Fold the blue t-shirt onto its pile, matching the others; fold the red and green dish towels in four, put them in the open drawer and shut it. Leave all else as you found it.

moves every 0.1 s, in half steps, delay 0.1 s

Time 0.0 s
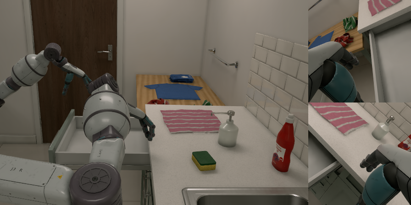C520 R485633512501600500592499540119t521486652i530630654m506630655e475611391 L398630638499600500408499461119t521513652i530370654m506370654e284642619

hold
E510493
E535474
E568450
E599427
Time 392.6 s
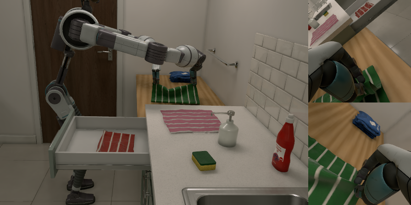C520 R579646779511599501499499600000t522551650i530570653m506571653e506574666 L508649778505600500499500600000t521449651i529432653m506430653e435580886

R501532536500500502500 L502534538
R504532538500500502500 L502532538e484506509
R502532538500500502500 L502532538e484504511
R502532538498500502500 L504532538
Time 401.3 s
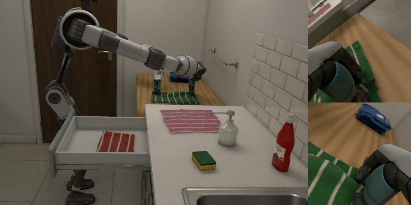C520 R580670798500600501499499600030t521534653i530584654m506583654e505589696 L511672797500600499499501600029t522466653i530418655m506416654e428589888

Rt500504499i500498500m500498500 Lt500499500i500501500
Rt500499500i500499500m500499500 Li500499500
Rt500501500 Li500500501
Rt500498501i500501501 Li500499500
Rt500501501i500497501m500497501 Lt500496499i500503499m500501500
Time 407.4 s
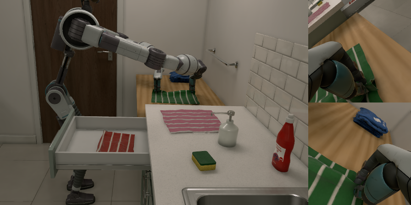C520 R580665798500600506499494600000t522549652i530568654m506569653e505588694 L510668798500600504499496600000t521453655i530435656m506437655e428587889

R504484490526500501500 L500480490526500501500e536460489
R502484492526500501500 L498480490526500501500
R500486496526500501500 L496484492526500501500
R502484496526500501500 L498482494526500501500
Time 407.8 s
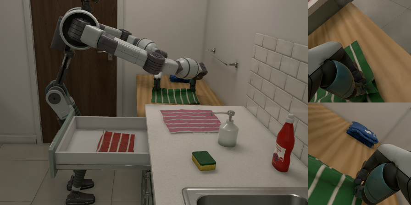C520 R580662797499597525499475597000t522549652i530568654m506569653e504593686 L510664796499597523499477597000t521453655i530435656m506437655e436580886

R502484494526500501500 L500482492524500501500
R500492496516500501500 L500488494516500501500
hold
R502498502
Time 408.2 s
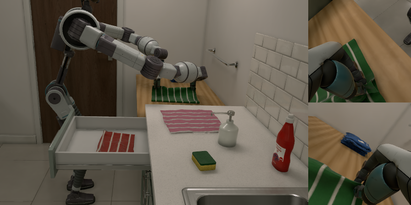C520 R581659796499592538499462592000t522549652i530568654m506569653e501599682 L510661795499593537499463593000t521453655i530435656m506437655e442575882

hold
hold
hold
L500500498
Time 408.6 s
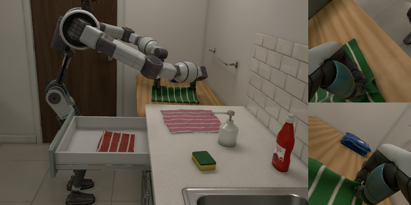C520 R581659797499593538499462593000t522549652i530568654m506569653e501599682 L510661796499593537499463593000t521453655i530435656m506437655e442575882

L500500498
hold
hold
R500498496 L500500496
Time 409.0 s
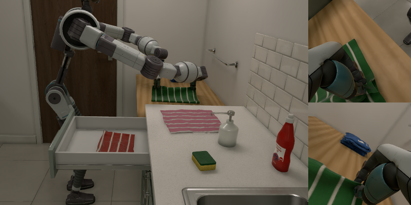C520 R581659796499593538499462593000t522549652i530568654m506569653e501599682 L510661795499593537499463593000t521453655i530435656m506437655e443575882

R500498492 L500498492i499511496m501504498
R500498490t500500499i500501500m500504501 L500498490t501491497i499503498m500496499
R500498490t500486501i500514501m500514501 L500498490t500509499i500485501m500485500
Rt499478502i500522501m500517501 Lt500521499i500477499m500480500
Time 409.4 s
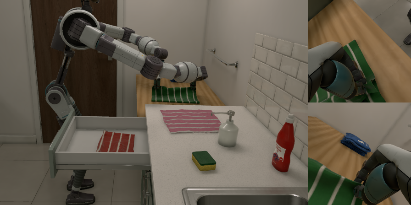C520 R581658795499593538499462593001t522548652i530568654m506571654e501599681 L510661794499593537499463593000t521452654i530433656m506434655e443575881

R500500498t499479502i500520501m500517501 Lt500524500i500478500m500477500
L500500500t500516500i500486499m500485500
hold
hold
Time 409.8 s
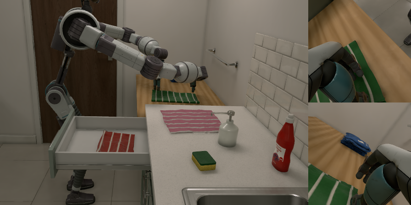C520 R581658794499593538499462593043t521527654i530590655m506590655e500599680 L510660794499593537499463593044t521474654i530410655m506410655e443575881

R500498500 L500498500
R500492500 L500492500
R500484500 L500484500
R500476500 L500478500
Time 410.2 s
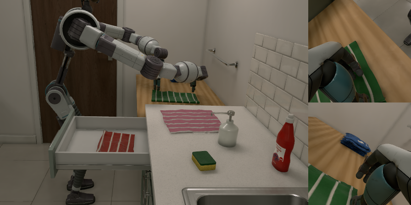C520 R581657794499593538499462593044t521526654i530590655m506590655e501599680 L510659793499593537499463593046t521475654i530409655m506409655e443575881

R500476500 L500476500e502482504
R500484500 L500484500
L500494500
hold
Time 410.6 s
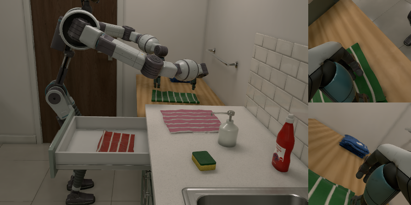C520 R581653794499593538499462593044t521526654i530590655m506590655e501597679 L510655793499593537499463593046t521475654i530409655m506409655e444572882

hold
hold
hold
R493498482496512502500t500498500i500502500m500502500e498488460 L508498508496488496500t500501500i500498500m500498500
R487498465494524506500e495480424 L519498515492474492500
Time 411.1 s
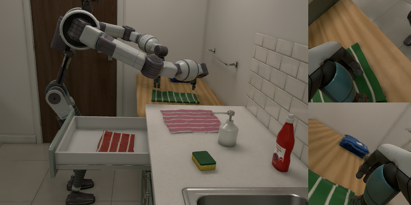C520 R581653794499593538499462593044t521526654i530590655m506590655e501597678 L510655793499593537499463593046t521475654i530409655m506409655e444572882

R482496453492530508500 L521496519492468490500m500499500
R478498455492530508500 L519498517492470490500
R482494457492530506500 L521498519490470490500
R482498457492530508500 L521500521490470490500
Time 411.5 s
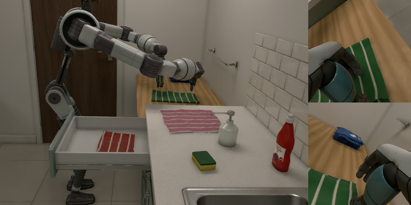C520 R577653786501595532520468593048t521524654i530592655m506592655e500591662 L514655797498595531478469593048t521476654i530408655m506408655e439573886

R482498459492528508500 L521500521492470490500
R480496457490528508500 L521498519492470488500
R480496457490528508500e502432456 L519498519490468488500
R482496457492530508500e500436462 L519498519490468490500
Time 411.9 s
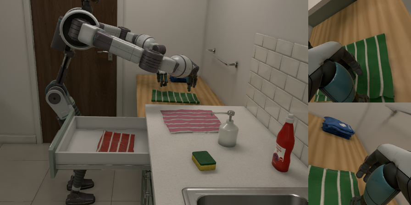C520 R573652777502597526541476588048t521524654i530592655m506592655e500581649 L518655801498597524456478587048t521476654i530408655m506408655e433575890

R480498457492530508500e497448466 L519498519492470490500
R480496461492528508500 L523498519492470490500
R475506471490530508500 L526508511492470492500
R469516487490530506500 L534514501492468494500e502514494
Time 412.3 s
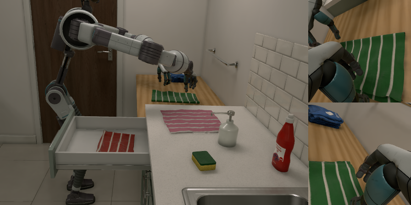C520 R569652767501598520560483578048t521524654i530592655m506592655e499570641 L523654804500599517436487575048t521476654i530408655m506408655e427576893

R470518493492532502500 L540514496492468494500
R468516495492532502500 L540514496494468496500
R466518493492532502500 L536518497494468496500
R468514495492530502500 L538514498494468494500
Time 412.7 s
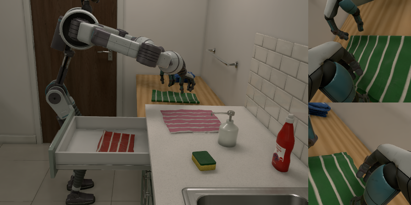C520 R563655764502599514577490563048t521524654i530592655m506592655e496573639 L530658804499599511419493558048t521476654i530408655m506408655e429580891

R468516495492530502500e500518506 L536516497492468494500
R468516495492530502500 L538516496492466496500
R468518495492532502500 L536518499494466496500
R468516495492532502500 L538514496494468494500e515524477
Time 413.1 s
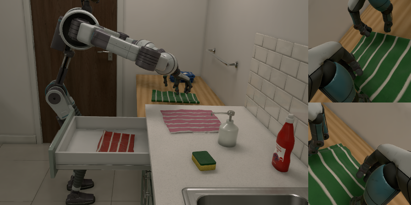C520 R556659763503600508590494544048t521524654i530592655m506592655e496578639 L538661803500600505407498537048t521476654i530408655m506408655e431587887

R468516493490530502500 L538516494494468494500
R470516493490528502500 L536514497494470496500
R480512497494518500500 L520510497496482498500
L506504500
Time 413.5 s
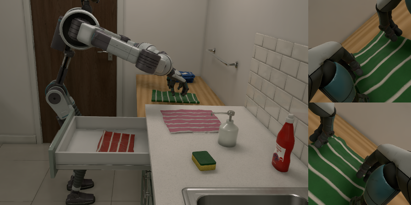C520 R549662761503600502597497523048t521524654i530592655m506592655e496583643 L546664802502600500401502514048t521476654i530408655m506408655e434592882

hold
R498500500
hold
hold
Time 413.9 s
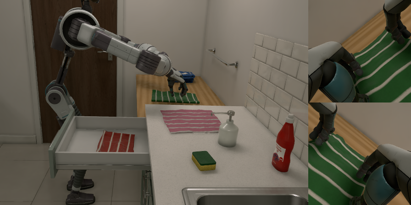C520 R549662761503600501598497520048t521524654i530592655m506592655e496583644 L547664802502600500401502512048t521476654i530408655m506408655e434593882

R500516500 L500516500
R500530500 L500530502
R498540498e500514506 L500538502
R500534498e500508506 L502534502
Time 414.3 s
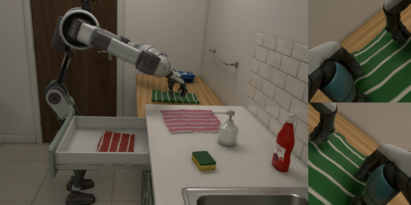C520 R548665761503600501598497520048t521524654i530592655m506592655e496585644 L547668802502600500401502512048t521476654i530408655m506408655e434595881

R500524500 L500528500
R500514502500500500500 L500514500
R500512500 L498510500
R500512498 L498512500500498500500
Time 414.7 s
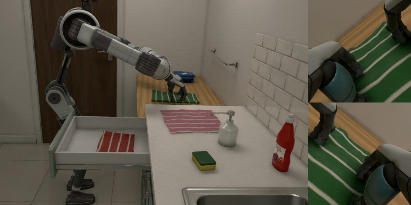C520 R548671761503600501598497520048t521524654i530592655m506592655e496587645 L547673803502600500401502512048t521476654i530408655m506408655e434597880

R500512500 L500512500
R500512500t501500500 L500510500
L500508500
hold
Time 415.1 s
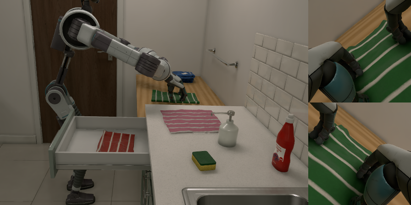C520 R548673761503600501598497520048t521524653i530592655m506592655e496588646 L547675803502600500401502511049t521476653i530408655m506408655e434599879

Rt501499500 Lt501500500
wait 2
Rt501501500i500498500m500498500 Lt501498500i500502500m500502500
Rt501504499i500496499m500498499 Lt501496499i500504499
Rt501509499i500493499m500497499 Lt501491499i500507499m500503499
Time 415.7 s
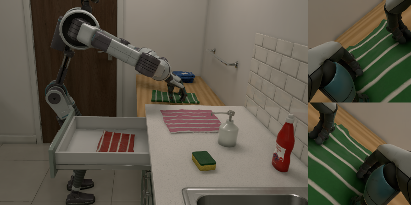C520 R548673761502600500598498520047t521524653i530592655m506592655e496588646 L547675803502600500401502511048t521476653i530408655m506408655e434599879

Rt501512498i499492498m500496499 Lt501487498i500508499m500504499
hold
Rt501508499i500495499m500496500 Lt501491499i500505499m500504500
Lt501496500
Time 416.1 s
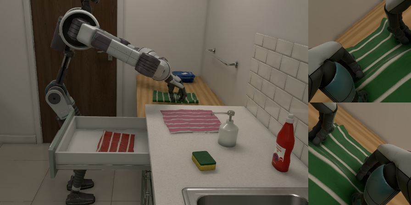C520 R548673761502600500598498520032t522534652i529584653m506588654e496588646 L547675803502600500401502511032t521466652i530416654m506412654e434599879

Rt500504500i500497500m500497500 L500506500t501495500i500503500m500504500
R500504500t500504500i500497500m500497500 Lt500497500
Rt500504500i500497500m500497500 Lt500495499i500504499m500504499
Rt500504500i500497500m500496500 Lt500497500i500503500m500503500
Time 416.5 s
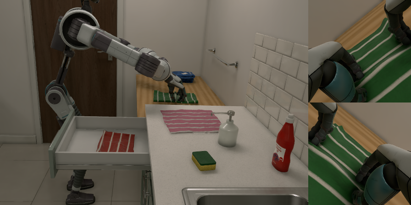C520 R548673761503600501598497520024t522538651i530580653m506585654e495588646 L547675803502600500401502511024t522462652i530420654m506416654e434599879

Rt501504500i500497500m500496500 Lt501495499i500504499m500503499
Rt501504499i500497500 Lt501495499m500503500
Rt500504499i500496500m500497500 Lt501495499i500503500m500503500
Rt500504499m500497499
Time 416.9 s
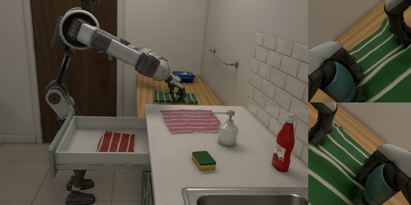C520 R548673761503600501598497520015t522543651i530576653m506581654e495588646 L547675802502600500401502511017t522458651i530424653m506419653e433599879

R500504500i500497500m500497500 Lt500497500i500503500m500502500
Rt500503500m500497500 L500506498t500496500m500503500
Ri500498500 Li500503499
Rt500503500i500497500m500497500 Lt500496499i500503499m500503499
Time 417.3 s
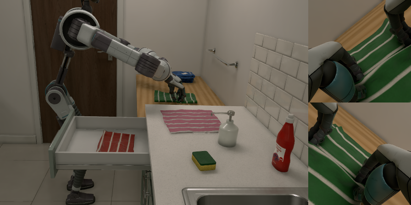C520 R548673761503600501598497520009t522546651i530573653m506578653e495588646 L547675802503600500401503511011t522455651i530426653m506422654e434599879

Rt500503499i500497499 Lt500496499m500503499
Rt500504499i500496499m500497500 Li500503500
Rm500497500
R502504500 Lm500502500
Rt500503499i500497499 Lt501497499
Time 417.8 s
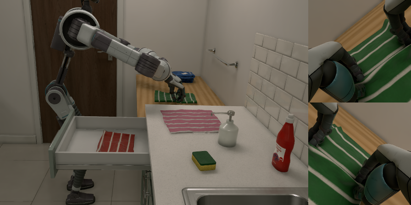C520 R548673761503600501598497520004t522548651i530571653m506574653e495588646 L547675802503600500401503511006t522452651i530429653m506425653e434599879

R500504500 Li499502499m500502500
Rt500504500m500499500 Lm500502500
R500506500 Li500502500
Lt500497500i500502500
Rt500504499i500496500m500498500 L500506500
Ri500496499 Li500503499m500502499
Rt500505498i500495499m500497499 Lt501496499m500503499
L500506500
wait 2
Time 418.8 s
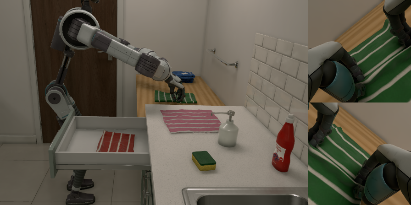C520 R548673761503600501598497520001t522549651i530570653m506571653e496588646 L547675802503600500401503511003t522451651i530430653m506426653e434599879

Rm500498500
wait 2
R500500500 L500500500
R500496500 L500496500e502490504
R502490500 L500490500
R502486500 L500486500i500504499
R500486500 L500486500t500496499
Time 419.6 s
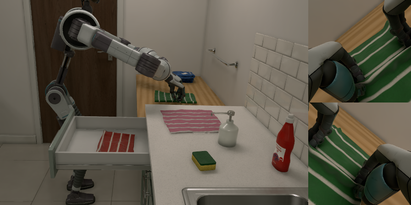C520 R549672761503600501598497520001t522549651i530569653m506571654e496588646 L547674802502600500401503511002t522451651i530430653m506427653e434598880

R498486500 L500486500
R500482500 L500480500
R500474500 L500474500m500502500
R500470500e504480496 L498470500
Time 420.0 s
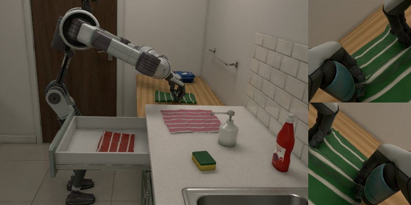C520 R548668761503600501598497520001t522549651i530569653m506571654e496587645 L547670802503600500401503511002t522451651i530430653m506427653e434596880

R500470500e506478496 L498470500
R500470500 L500470500t500495499m500503499
R498474500 L500474500i500504499
R502480500 L500482500
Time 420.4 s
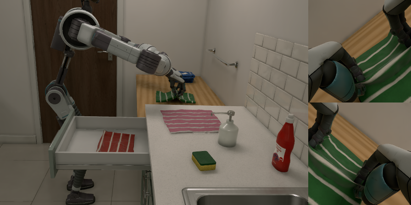C520 R548662761503600501598497520001t522549651i530569653m506571653e497583644 L547664802502600500401503511002t522451651i530430653m505428654e434594881

L500494500
Lt500494498i499505498
hold
Lm501503499
Li500505499
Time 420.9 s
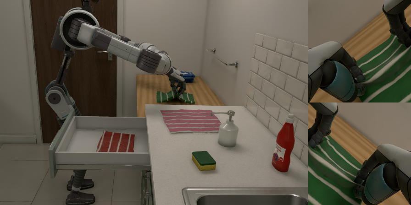C520 R549660761503600501598497520001t522549651i530569653m506571653e497582644 L547662802502600500401502511002t522451652i529430653m506428654e434593882

hold
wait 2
R500480500 L500482500
R500460500 L500462500i500505498e502476508
R500450500 L500448502
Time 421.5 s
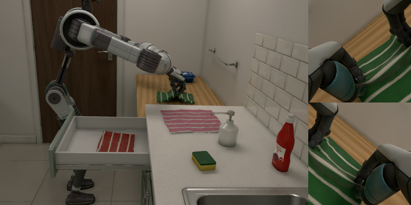C520 R548657761503600501598497520001t522549651i530569653m506571653e497582644 L547660802503600500401503511002t522451652i530431654m506428653e434593882

R498454500 L498452500
R498456500e506476496 L498454500
R502452502e506472496 L500454500
R500454502e504476496 L498456502
